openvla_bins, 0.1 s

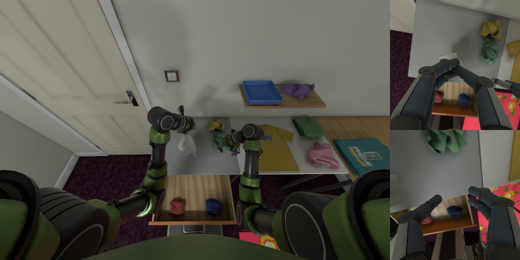R 193 130 777, 1 58 82, 99 14 -10, 50, tips 0 -34 145, 12 33 146, -12 33 147. L -46 -3 670, 0 19 98, 100 -9 2, 0, tips 0 2 143, 12 0 145, -12 -1 145. Base. Head 0 55. Camera 1668, 0 -57 -82

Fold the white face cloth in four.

128 128 128 128 128 128 101 128 128 128 128 128 128 128 128 128 128 128 128 129 128 128 0 128 128 128 128 128 128 128 128 128 128 128 128 128 128
